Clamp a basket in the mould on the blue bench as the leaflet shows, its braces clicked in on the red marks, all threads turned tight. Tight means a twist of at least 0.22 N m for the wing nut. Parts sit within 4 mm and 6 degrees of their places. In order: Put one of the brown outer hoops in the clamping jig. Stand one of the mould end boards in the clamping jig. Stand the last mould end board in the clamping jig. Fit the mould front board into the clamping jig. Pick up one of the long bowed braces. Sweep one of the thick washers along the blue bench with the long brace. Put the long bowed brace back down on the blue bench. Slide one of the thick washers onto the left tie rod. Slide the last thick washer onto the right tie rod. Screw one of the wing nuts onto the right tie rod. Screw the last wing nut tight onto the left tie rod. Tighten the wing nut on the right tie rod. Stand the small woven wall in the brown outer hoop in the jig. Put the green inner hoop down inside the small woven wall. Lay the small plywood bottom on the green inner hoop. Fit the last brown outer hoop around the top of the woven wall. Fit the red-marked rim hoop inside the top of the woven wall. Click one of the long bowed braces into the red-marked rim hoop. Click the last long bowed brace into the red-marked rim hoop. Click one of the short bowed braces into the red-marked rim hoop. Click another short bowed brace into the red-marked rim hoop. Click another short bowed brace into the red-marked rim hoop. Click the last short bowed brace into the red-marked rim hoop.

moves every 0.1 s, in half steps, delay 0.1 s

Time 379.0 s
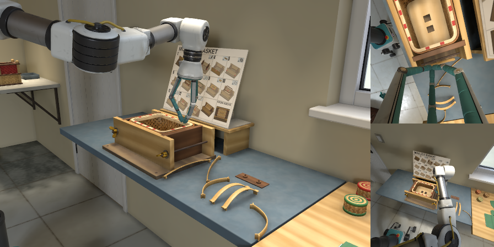C516 R499575518488599508598513488000t500493700i505502701m495502701e447510442

R498500491503498500500
R499512460518490502500i492496497m508496497
R502526421535480503500
R499542391547474504500
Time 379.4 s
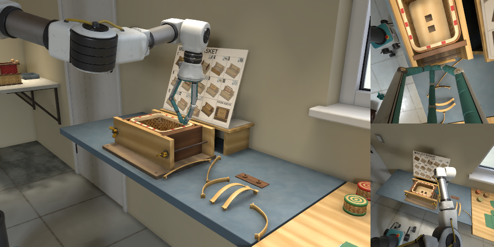C516 R499576515487598512599514493000t500493699i505502700m495502700e447510440

R491554385551472503500i493496497m507496497
R476564395554472500500
R460570407557472497500
R446578425558472496500
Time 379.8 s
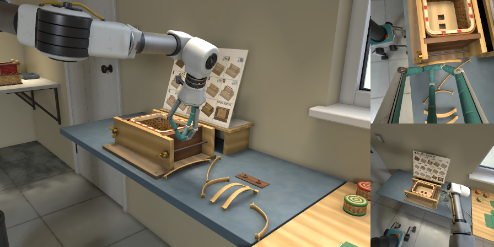C516 R496586498480590538598515514000t500493699i505502700m495502700e439501418

R442586447557474492500
R450598477549480491500
R466602498535484491500
R478576506519490494500
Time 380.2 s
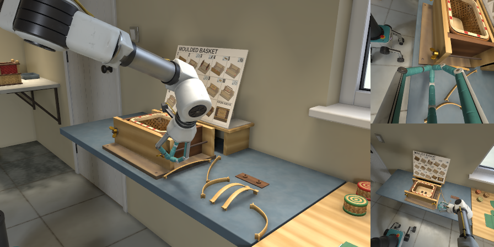C516 R488601491477575562595504531000t500493699i505502700m495502700e435495410

R487540506
hold
hold
R496496501i494496497m506496497
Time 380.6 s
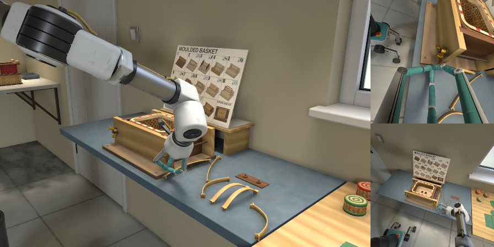C516 R486608492476572565594501534000t500493699i505502700m495502700e434502412

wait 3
R496496501
hold
hold
R497496500
hold
hold
R492508518501502499500
